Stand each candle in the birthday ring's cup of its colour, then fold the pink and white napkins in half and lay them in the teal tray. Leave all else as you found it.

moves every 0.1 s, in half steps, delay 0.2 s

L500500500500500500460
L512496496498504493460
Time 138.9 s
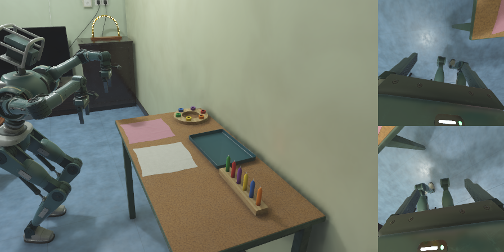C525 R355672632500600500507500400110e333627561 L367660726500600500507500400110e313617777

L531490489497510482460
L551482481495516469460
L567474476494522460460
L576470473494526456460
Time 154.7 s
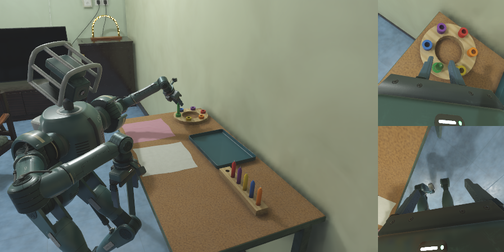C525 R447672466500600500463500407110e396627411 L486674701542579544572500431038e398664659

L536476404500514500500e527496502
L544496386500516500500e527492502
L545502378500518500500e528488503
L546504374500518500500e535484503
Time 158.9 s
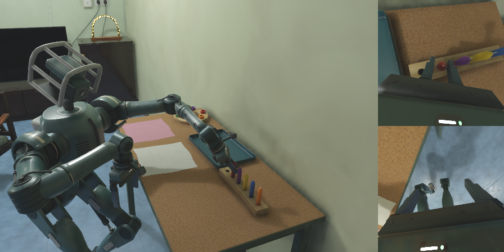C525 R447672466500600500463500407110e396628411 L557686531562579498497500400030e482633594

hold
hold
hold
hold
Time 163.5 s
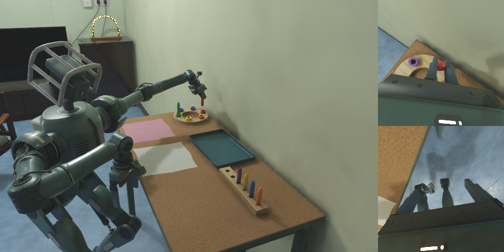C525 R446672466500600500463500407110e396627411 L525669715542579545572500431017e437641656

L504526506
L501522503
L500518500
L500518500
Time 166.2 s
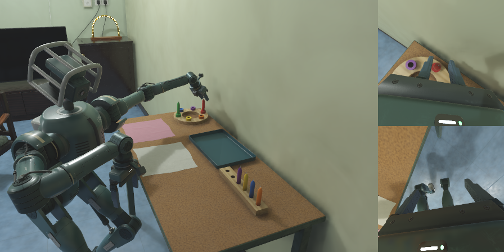C525 R447672466500600500463500407110e396627411 L528667714543578544571500430038e439640655

L517500377500514500500
L517506371499516502500
L516506368499516502500
L518506369500516500500
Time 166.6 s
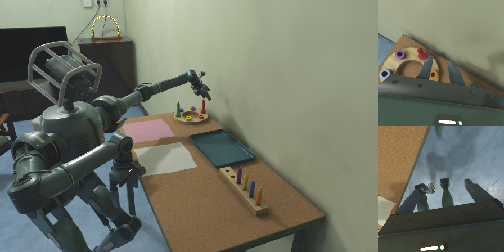C525 R447672466500600500463500407110e396627411 L531664691548578540564500424038e434642658

L518508369497518501500
L518508369497518501500
L517506371499516502500
L518506369500516500500
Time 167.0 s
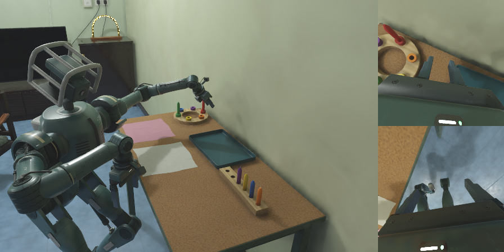C525 R447672466500600499463500407110e396627411 L535665663552578534555500416038e436641657

L517506371498516499500
Re498500499 L517504373497516501500e544482475
L517504371499516502500e549476468
L517502373500516500500
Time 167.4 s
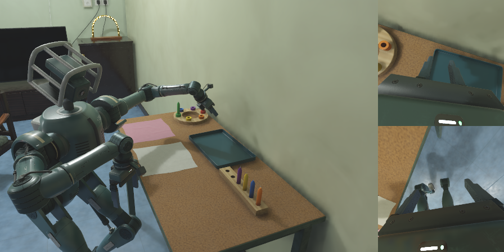C525 R447672466500600499463500407110e396627411 L539666638555578529546500411038e443640653

L515504372500516500500
L515504370500516500500
L517504371498516499500
L517504371497516501500e557480437
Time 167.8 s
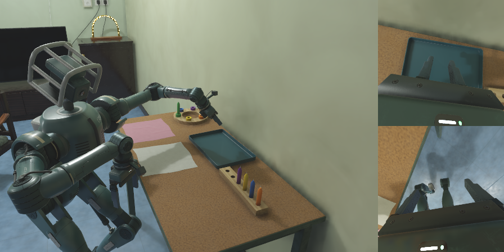C525 R447672466500600499463500407110e396628411 L543666607558578521533501406038e458634642

L517504373499516502500e555478430
L515502372500516500500e549482428
L515504372500516500500e547488421
L517504373498516499500e545492414
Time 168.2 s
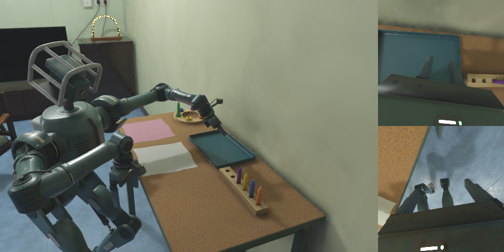C525 R447672466500600499463500407110e396627411 L547667582560579515523501403038e467631631

L517504371498518499500e541494408
L515504372500516500500e533496406
L515502370500516500500e527496399
L514504374500516500500e521502397
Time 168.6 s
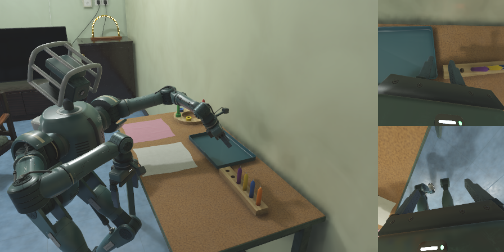C525 R447672466500600499463500407110e396627411 L551668554561579507512500401038e477629613

L513504384500516500500e513502403
L510502413498512499500
L506502445498506499500
L504500474
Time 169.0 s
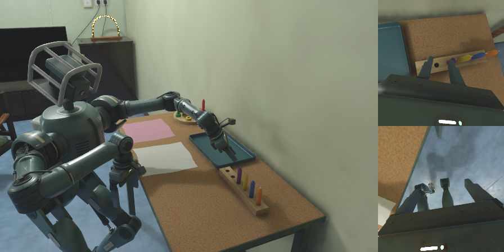C525 R447672466500600499463500407110e396627411 L554668527561579500500501400038e482629590

L503498492501502498500
hold
hold
hold
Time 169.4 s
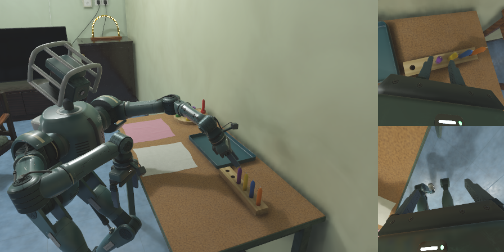C525 R447672466500600499463500407110e396627411 L555668519561579498497500400038e482629584

hold
hold
L506518500
L515536501
L521558501
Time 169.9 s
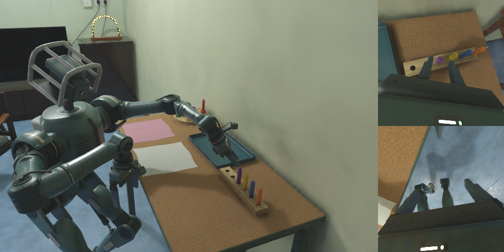C525 R447672466500600500463500407110e396627411 L555668520562579498496500400038e482629584

L525568500500500500492
L523562499
L517546499
L509522499
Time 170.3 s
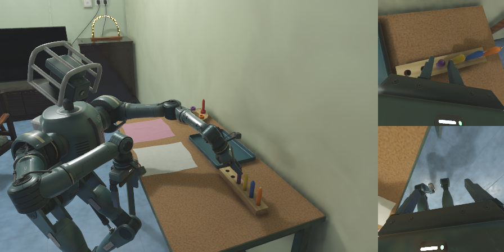C525 R447672466500600500463500407110e396627411 L560681520562579498497501400030e483635582

hold
hold
L500500500498500499482
hold
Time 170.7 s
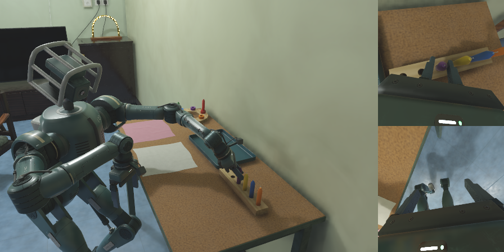C525 R447672466500600500463500407110e396627411 L562686520562579498496501400030e483639580

hold
hold
hold
hold
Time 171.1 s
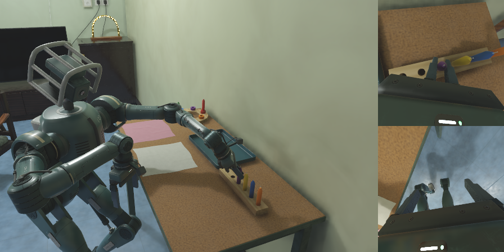C525 R447672466500600500463500407110e396627411 L562686520562578498496500400017e483639580

L500478500502500501495e499484496
L499454504e497468501
L496422513500498500500
L494408532500494500500
L486424567500488500500
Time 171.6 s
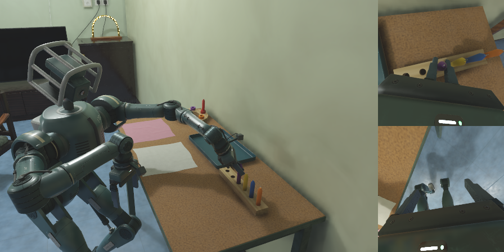C525 R446673466500600500463500407110e396627411 L562679520562579498497501400017e483636580

L477456602500484500500
L471482625500480500500e488488608
L469496633499478502500e478492611
L468502635499478502500e471498606
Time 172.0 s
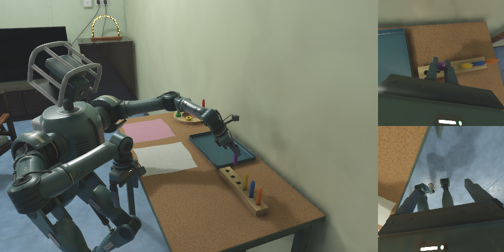C525 R447672466500600500463500407110e396627411 L558665537562578504506500400017e481629593

L468502637502478501500
L468502637502476501500
L468500637500476500500
L468500635500478500500
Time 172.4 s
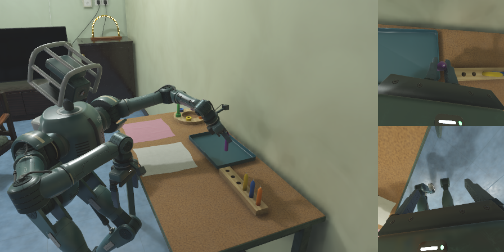C525 R447672466500600500463500407110e396628411 L550665566560579514522500402017e475628616

L468500635502478501500e445514579
L468500635502478501500e440512573
L468500635500478500500
L468502635500476500500
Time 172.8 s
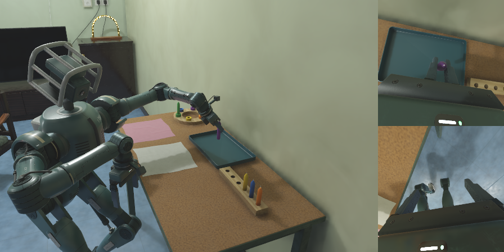C525 R447672466500600500463500407110e396628411 L543665595557579524538500407017e464632635

L466500634502478501500
L467498632502478501500
L466498634500478500500
L467500632500478500500
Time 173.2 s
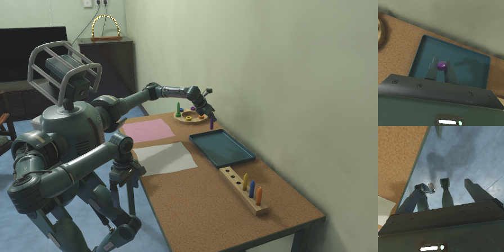C525 R447672466500600500463500407110e396627411 L535665624552579533553500415017e450637649

L466500634500478500500
L466498634500478500500
L466500634502476501500e457520515
L468500630502478501500e465518511
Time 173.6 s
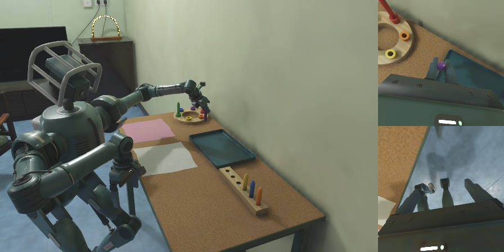C525 R447672466500600500463500407110e396627411 L527665653546579540566500425017e436641657

L468498630500478500500e472516508
L467498632500478500500e479512506
L467500632502478501500
L466500630503478499500
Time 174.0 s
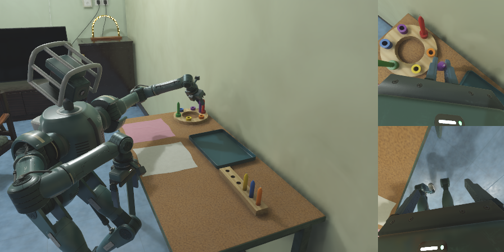C525 R447672466500600500463500407110e396627411 L520665682538579547578500437017e428645659

L466500630501478498500
L468502628500480500500
L471506619502482501500
L480510586
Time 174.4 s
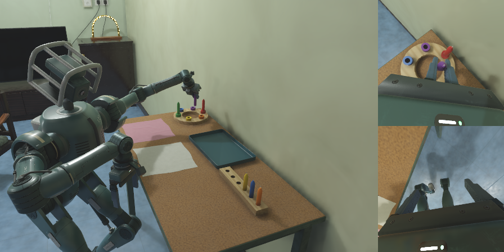C525 R446672466500600500463500407110e396627411 L511666714529579553588500452017e428645660

L489512553503496499500
L498506525
L501502509
L499500502
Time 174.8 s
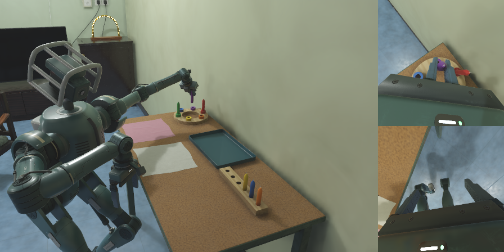C525 R447672466500600500463500407110e396627411 L507668728526579556590500457017e431644659

hold
L500500500
hold
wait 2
L506512508
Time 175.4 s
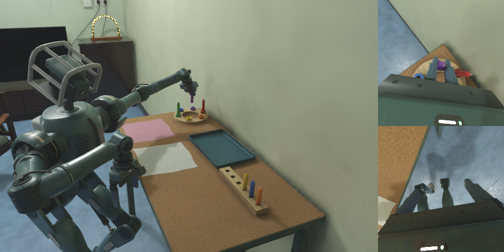C525 R447672466500600500463500407110e396627411 L507668728527579556590500457017e431643659

L511526516
L511530516
L508528513
L502524507
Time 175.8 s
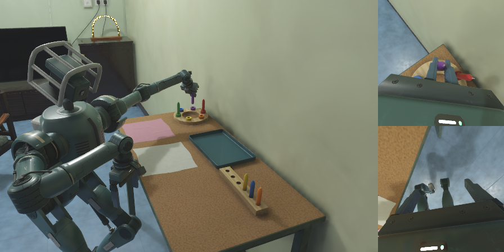C525 R447672466500600500463500407110e396627411 L509672731526579556590500457017e433643658

L502520501
L500520500
L500518500
L498520499
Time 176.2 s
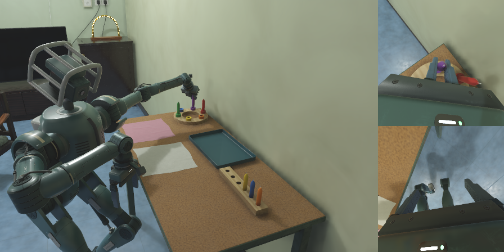C525 R447672466500600500463500407110e396627411 L509677732527578556590500457017e434642657

L500520500
L500518500
L501516498
hold
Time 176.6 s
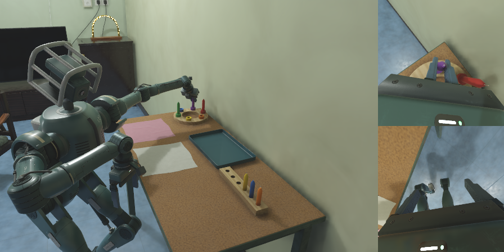C525 R447672466500600500463500407110e396627411 L509681732527578556590500457017e434643658

hold
hold
L500502500498500499521
hold
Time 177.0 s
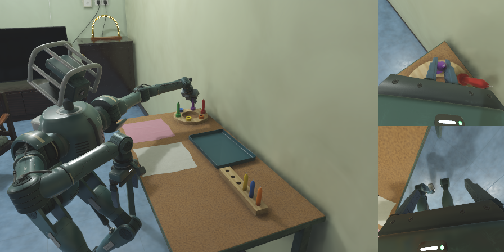C525 R447672466500600500463500407110e396627411 L509682732527578556590501457017e433643658

L500500500
hold
hold
hold
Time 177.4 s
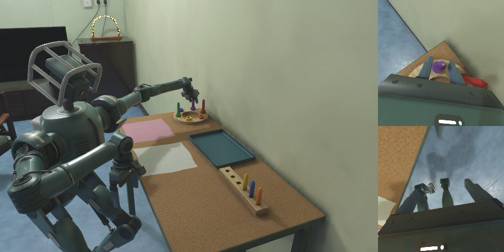C525 R447672466500600500463500407110e396627411 L509683732527579556590500457038e434643658

hold
hold
L500496500
L500480500
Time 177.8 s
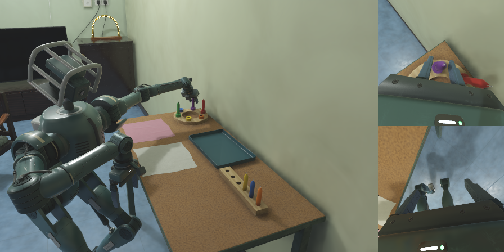C525 R447672466500600500463500407110e396627411 L509683732527579556590500457038e434643658

L501456498
L503426492500502500500
L502412480500504500500
L508432444502508501500
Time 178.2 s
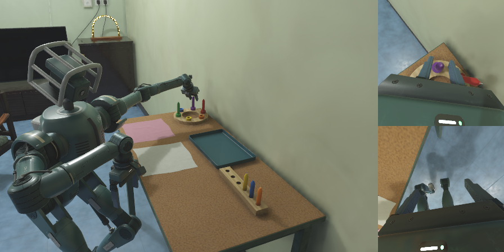C525 R447672466500600499463500407110e396627411 L509676731527579555590500456038e434643658

L516464408502514501500e465520511
L519488384500520500500e461530510
L520498370500522500500e467526510
L522502362499524502500e475512506
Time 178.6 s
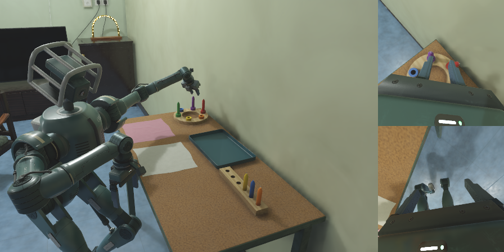C525 R446673466500600500463500407110e396628411 L512664717531578553586500449038e431644659

L520506361499524502500
L523506360497524501500
L521506360497522501500
L523506360497522501500
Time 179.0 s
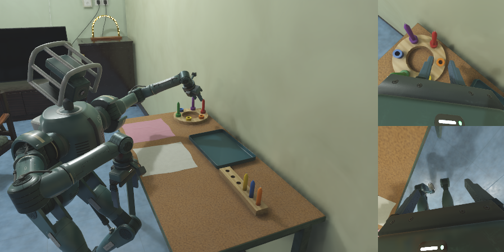C525 R447672466500600499463500407110e396627411 L517663688540578548576500435038e425647660

L523506360499524502500
L521506360499524502500
L520504361498524499500
L520502363498524499500
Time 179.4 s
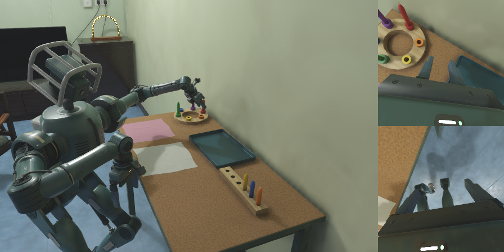C525 R447672466500600499463500407110e396627411 L523664654548579539562501422038e430644659

L522502364497524501500
L520502361499524502500
L520502363500522500500
L520502363498522499500e562470457
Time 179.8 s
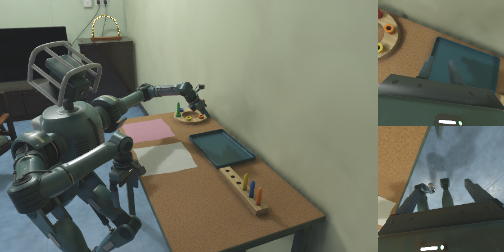C525 R447672466500600499463500407110e396627411 L527664628553579531550500413038e438641656

L520502363498524499500e565464450
L521498366500524500500
L520502363499524502500
L520502361498522499500
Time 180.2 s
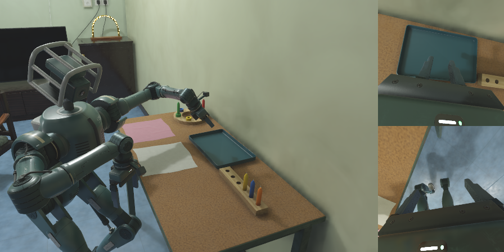C525 R447672466500600499463500407110e396627411 L532664595558579520532500405038e456633643

L518502363498522499500
L518500363500524500500e555478417
L520500363500524500500e548476413
L520500363500524500500
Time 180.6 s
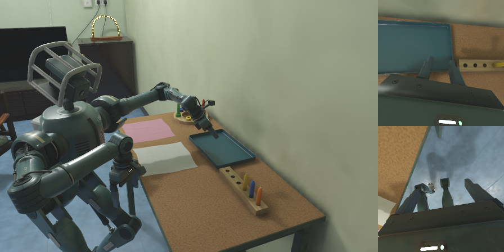C525 R447672466500600499463500407110e396627411 L536664569560579511518500402038e467629631

L517502365498524499500
L517500367498522499500
L516500375500522500500
L513500403500518500500e514498425
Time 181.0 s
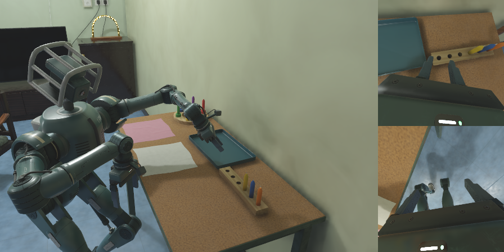C525 R447672466500600499463500407110e396628411 L541664539561579500500500400038e477626610

L509500440498510499500e505494453
L505498472
hold
hold
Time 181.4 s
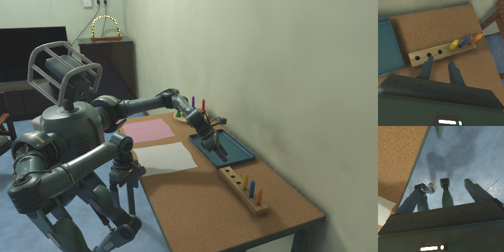C525 R447672466500600499463500407110e396627411 L543664521561579494490500400038e481625593

L501500503500502500500
hold
L500502500500500500500
hold
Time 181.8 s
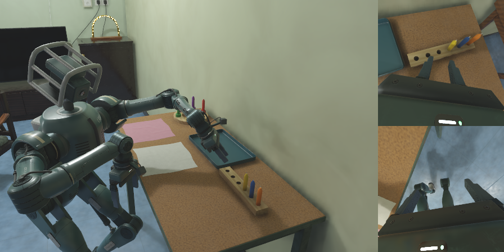C525 R447672466500600500463500407110e396628411 L543664520561579493489500401038e481625593

L500500500
B505495503
B514488507
B524480512
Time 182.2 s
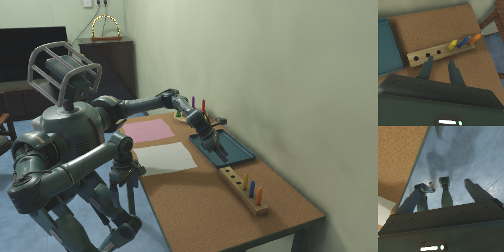C525 R447672466500600499463500407110e396628411 L543664520561579493489500401038e481626593

B531474515
B533471516
B532472516
B527477513
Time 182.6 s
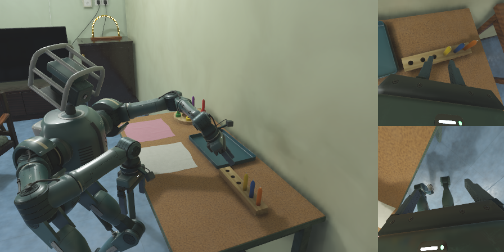C525 R456672456500600499466500406110e405628402 L551664514561579495493500400038e484625586

B520483510
B510492505
hold
hold
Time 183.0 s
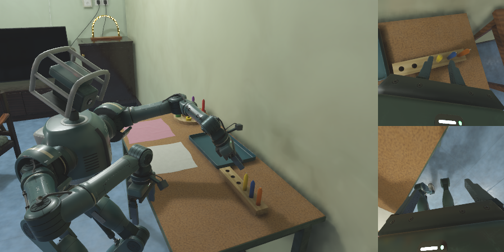C525 R465673446500600500470500405110e418628389 L558664508561579498497500400038e490625576

hold
hold
hold
hold
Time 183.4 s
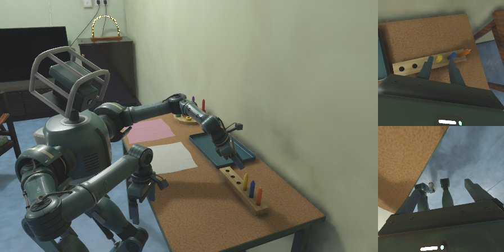C525 R465672447500600500470500405110e419628389 L558664508561579498497500400038e490625576

L504512499
L511528497
L520548498
L524562497
L526568498
